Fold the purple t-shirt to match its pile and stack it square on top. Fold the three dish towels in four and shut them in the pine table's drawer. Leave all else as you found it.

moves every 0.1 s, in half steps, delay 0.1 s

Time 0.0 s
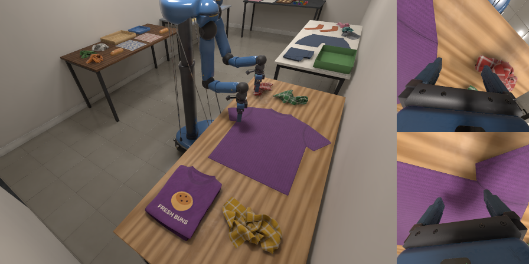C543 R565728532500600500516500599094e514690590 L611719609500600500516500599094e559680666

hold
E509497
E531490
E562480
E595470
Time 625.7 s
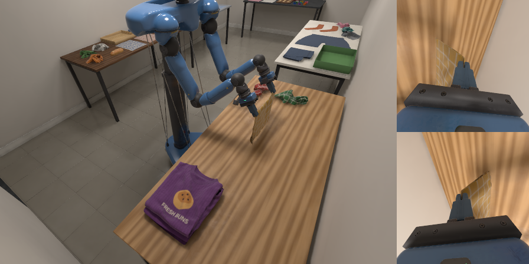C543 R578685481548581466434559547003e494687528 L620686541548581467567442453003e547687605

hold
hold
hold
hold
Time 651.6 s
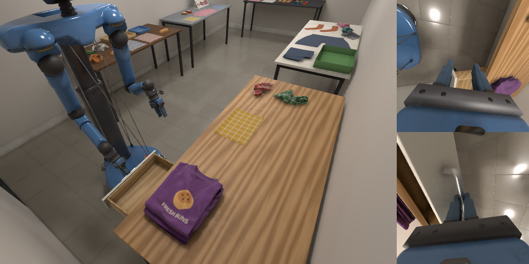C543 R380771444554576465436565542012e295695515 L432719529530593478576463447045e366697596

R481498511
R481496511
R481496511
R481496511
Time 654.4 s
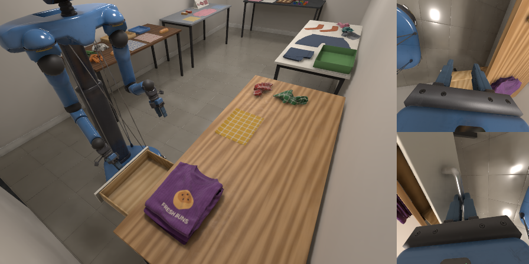C543 R365771454554577465436564542012e286690528 L432719529530593478576463447045e366697596

R481496511
R481496511
R479496512
R479496512
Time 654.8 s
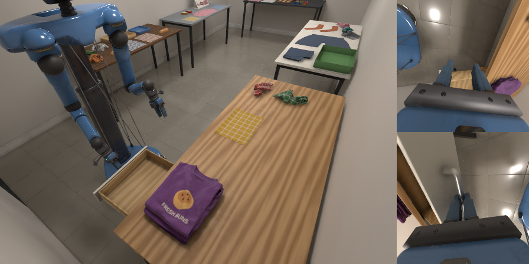C543 R364771455554577465436564542012e285690529 L432719529530593478576463447045e366697596

R482496510
R486496507
hold
hold
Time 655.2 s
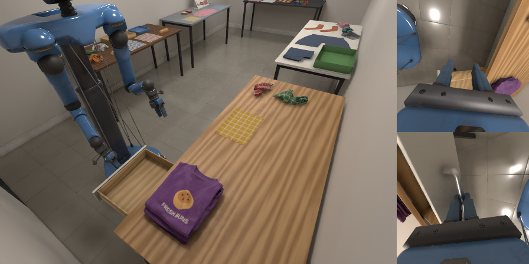C543 R362771456554577465436564542012e285689531 L432719529530593478576463447045e366697596

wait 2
B498500500
B494500500
B491500500
B490500500
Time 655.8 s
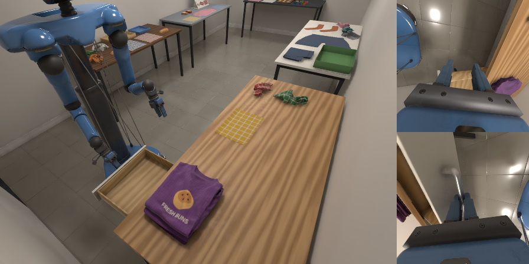C543 R361771457554577465436564542012e284689532 L431719529530593478576463447045e365697597

B488500500
B487500500
R495500503500500500500 B503500500
hold
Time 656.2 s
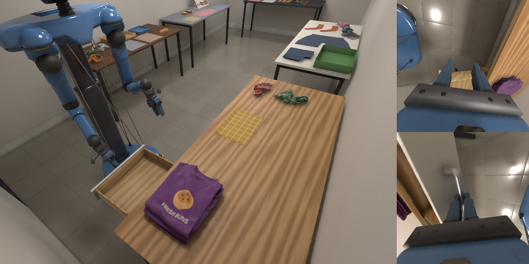C543 R359771458555576464437565541012e280689534 L427719533530593478576463447045e360697600

hold
hold
hold
hold
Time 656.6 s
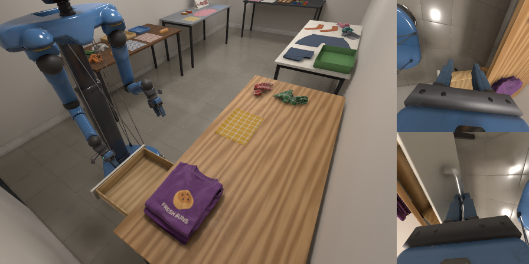C543 R359771458554576465436565542012e281689534 L429719531530593478576463447045e362697598

hold
hold
hold
hold
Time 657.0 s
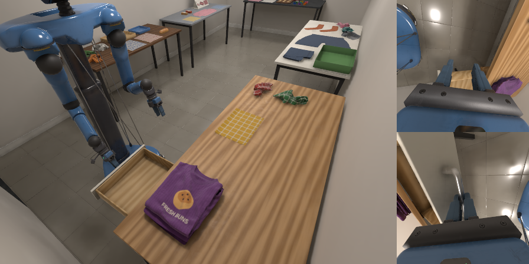C543 R359771458554576465436565542012e281689533 L429719531530593478576463447045e362697598

R500500500
hold
hold
hold
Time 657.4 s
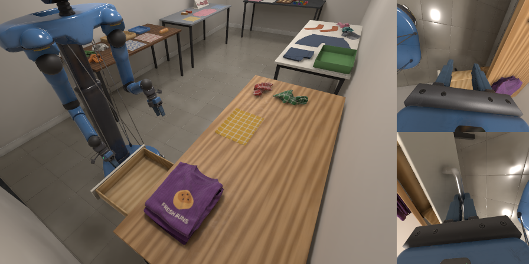C543 R359771458554576465436565542012e282689533 L429719531530593478576463447045e362697598

hold
R500500500500500500510
R500500500500500500508
hold
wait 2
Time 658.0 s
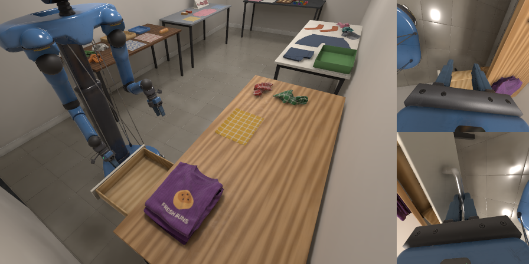C543 R359771458554576465436565542022e282689533 L429719531530593478576463447045e362697598

hold
R500498500500500500507
hold
hold
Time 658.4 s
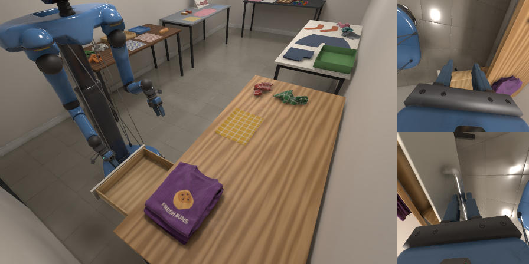C543 R359771458554576465436565542020e282689533 L429719531530593478576463447045e362697598

hold
hold
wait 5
R498502501
hold
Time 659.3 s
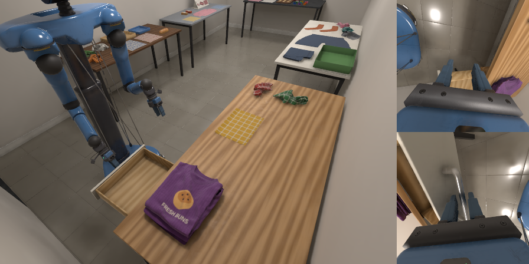C543 R359771458554576465436565542027e281689533 L429719531530593478576463447045e362697598

hold
hold
R490484507505500507503 L505506497504504499500
R480466514509502513506 L511514492508510502503
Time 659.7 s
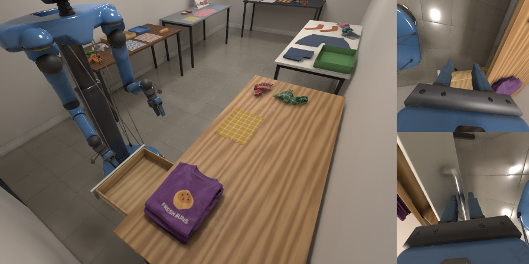C543 R358771459554577465436564542027e282689533 L429719531530593478576463446045e362697598

R484454511513506515500 L516520484511516502500
R493444507517512515510 L518524477512522504500
R502440506520518515500 L518524470513526505500
R507442507522520514504 L515522465513528505500
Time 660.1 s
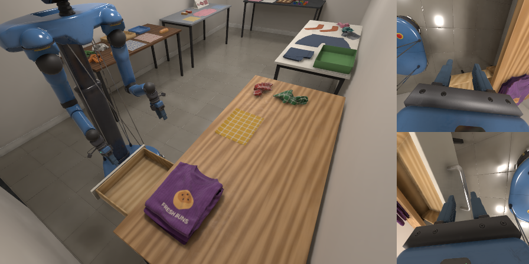C543 R355760461542586471432551553037e278687535 L433724527525595483568470433048e367697593

R510450508521520512500 L510520462513528505500
R514458510521520512503 L507520461513528505503
R515468511518522509500 L507518461511528505500
R517476510516526509500 L508516463508526504500
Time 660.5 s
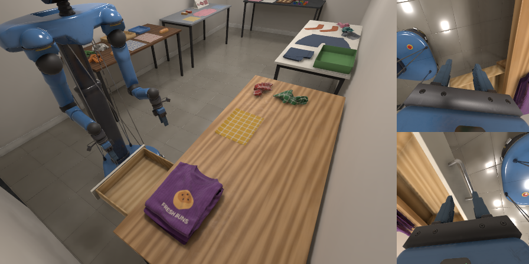C543 R358748463528594480440533573044e280690526 L435729517517598488550481416051e376696582

R522480514513528508500 L508516463506524505500
R525482519510528508504 L507516461506522505500
R528484522510528508500 L507514461505522504500
R532486524512528506500 L504514461505524504503
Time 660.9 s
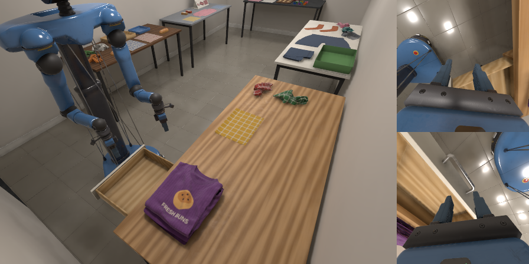C543 R363745467520597483454525585048e282693519 L437732510512599491537487408051e381695576

R537488528512530506500 L504514461505524504500
R541488530512530506503 L504514461505522504500
R544488532512528506500 L503514459506522505500
R547490536512528506500 L500512458506522505504
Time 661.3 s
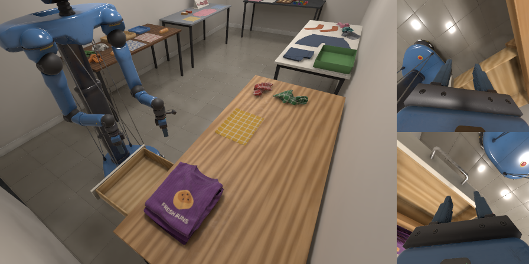C543 R371742473511599488473515595051e290695511 L438736501507600494520492402054e386692569

R552492540512530506500 L500512458505524504500
R554494543512530506504 L500512458505524504500
R555494544512528506500 L499510457505522504500
R555496544512528506500 L499508460505522504500
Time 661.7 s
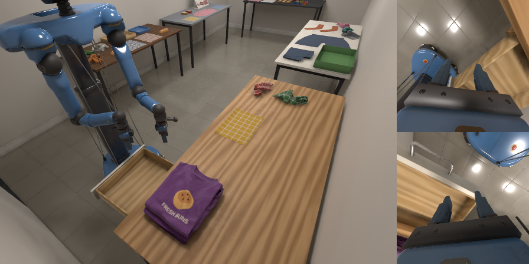C543 R383740482504600494495506600055e303697505 L438739491503600497502497400055e390688560

R547498536508522504500 L497506468503518505500
R533498526507514503500 L497502478502512503500
R515498514504508502500 L498500490
hold
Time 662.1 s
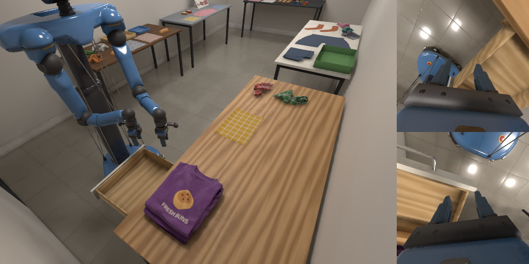C543 R392740489500600500510500600055e314697503 L437740485500600500490500401055e394683552

hold
hold
R502498499 L500498500
R502490499e498490501 L502490499e500490500
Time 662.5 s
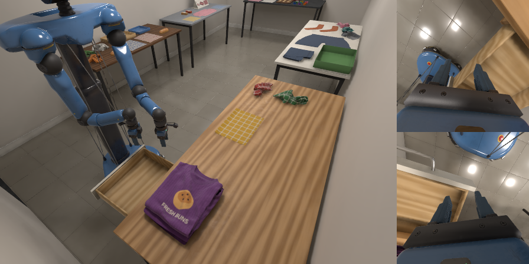C543 R392740489499600500510500599055e315697503 L437740485500600500490500400055e394683552

R500474500e497474499 L500474500e500472500
R498458501e497460499 L500458500e500460500
R498452501e500458500 L498450501e500458500
R498452501e500460500 L498450501e500460500
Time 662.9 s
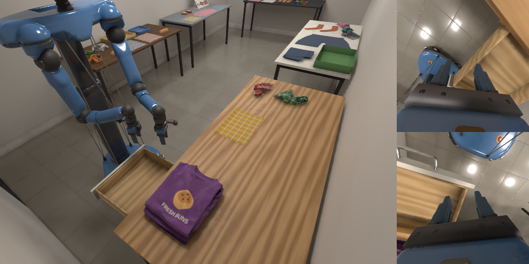C543 R392733489500600500510500599055e315692503 L438733485500600500490500400055e394678552

R500456500e500460500 L500458500e500460500
R500470500e497460499 L502472499e500460500
R500488500e496476501 L500488500e500476500
hold
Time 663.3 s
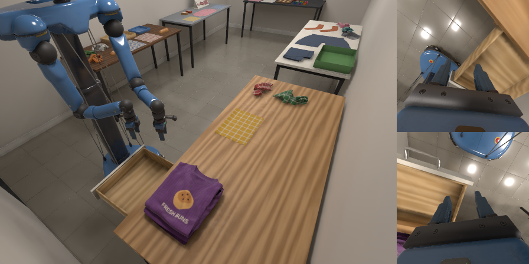C543 R392725489500600500510500599055e315681503 L437725485500600500490500400055e394668552

hold
hold
hold
L500498500 B500501499
B501505498
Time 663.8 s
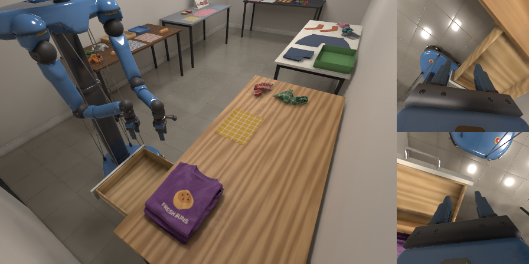C543 R392725489500600500510500599055e315682503 L437725485500600500490500400055e394668552

B503510497
B506515495
R504500502500500500500 B508520493
B509525491
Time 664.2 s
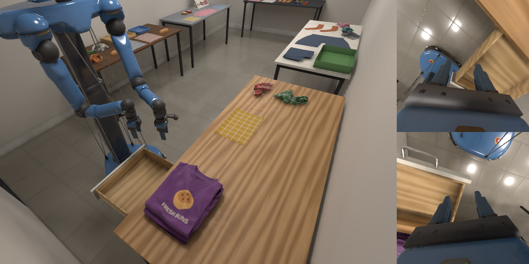C543 R395725491500600500512500599055e317682505 L440725486500600500489500401055e397668554

B511529490
B512533488
B514538487
B515542485
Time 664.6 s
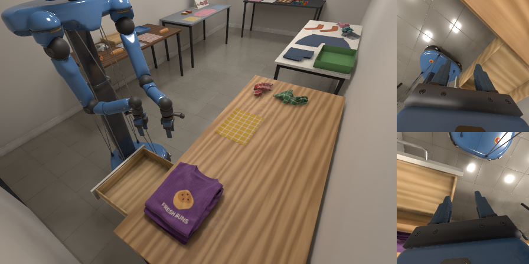C543 R405725497500600500515500599055e327682513 L450725491500600500485500401055e408668559

B517545484
B518549483
B520552482
B521556480
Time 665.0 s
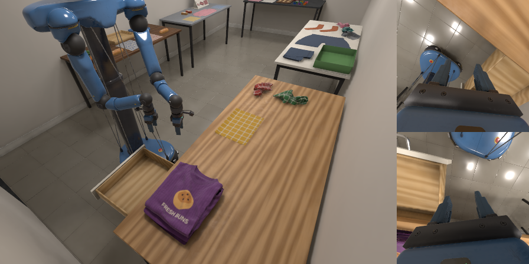C543 R420725506500600500520500598055e342682525 L465725497500600500480500402055e426668567

B522558479
B523560479
B524562478
B525564477
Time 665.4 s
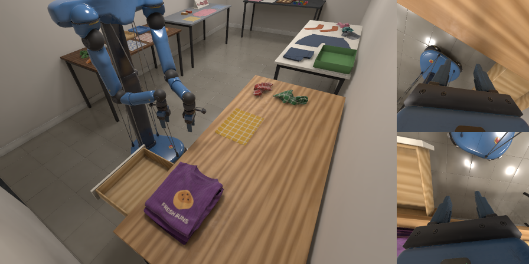C543 R440725515500600500526500596055e363682539 L484725503500600500474500403055e449668575

B525566477
B525567477
B525567476
B526567476
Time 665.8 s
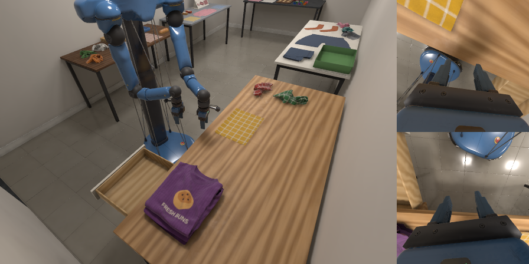C543 R463725524500600500533500594055e388682553 L506725509500600500467500406055e476668583

B526567476
B525566476
B525566477
B525565477
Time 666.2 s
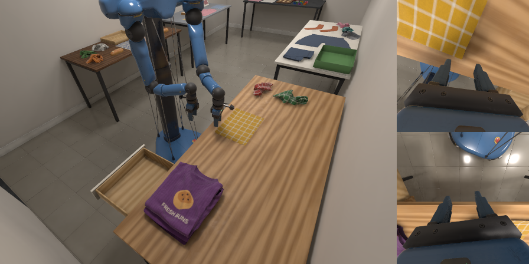C543 R487725531500600500540500591055e414682566 L529725513500600500460500408055e504668589

B524563477
B523561478
B522559480
B521556480
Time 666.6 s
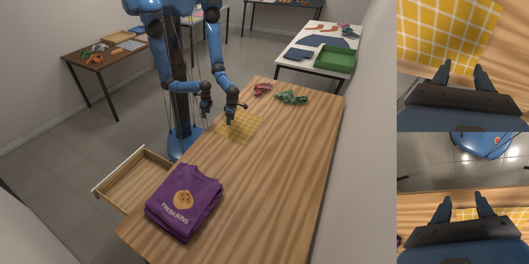C543 R510725536500600500547500588055e440682576 L550725515500600500454500411055e531668593

B520553481
B519550482
B517547484
B516543485
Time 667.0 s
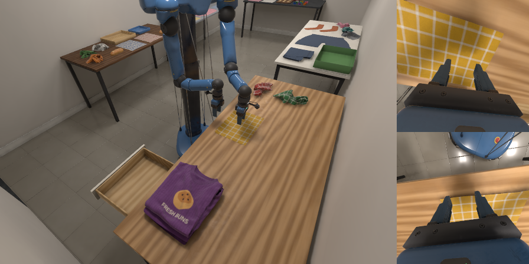C543 R531725540500600500552500585055e467682585 L570725516500600500448500414055e559668595

B515539486
B513535488
B511530489
B509525491
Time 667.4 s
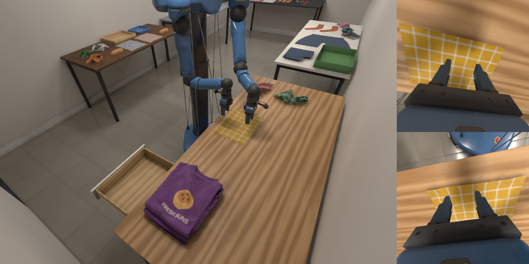C543 R543725541500600500555500583055e479682588 L581725516500600500445500416055e572668595

B508521493
B506517494
B504512496
B502506498
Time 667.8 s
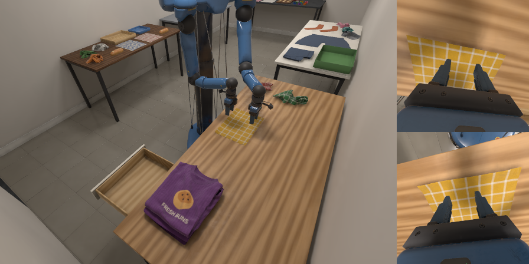C543 R550725541500600500557500582055e488682590 L588725516500600500443500418055e581668595

hold
hold
hold
hold
